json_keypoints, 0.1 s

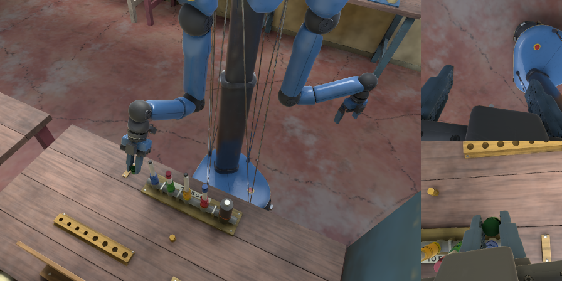R 403 -460 243, 46 -20 -86, -39 -92 1, 22. L 106 500 142, 0 0 -100, 26 -97 0, 94. Base. Camera 980 -251 1135, -61 7 -79, 8 100 3
{"right": {"points": [347.9, -435.2, 346.5, 411.4, -440.3, 242.6, 394.8, -479.0, 242.9]}, "left": {"points": [105.3, 499.4, 262.1, 120.4, 444.8, 141.9, 90.7, 554.8, 142.2]}, "base": [0.0, 0.0, 0.000]}

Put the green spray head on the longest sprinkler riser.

{"right": {"points": [368.8, -393.9, 359.9, 429.7, -403.3, 256.4, 422.9, -423.3, 256.4]}, "left": {"points": [105.1, 499.6, 262.0, 120.2, 444.9, 141.9, 90.5, 555.0, 142.1]}, "base": [0.0, 0.1, 0.000]}
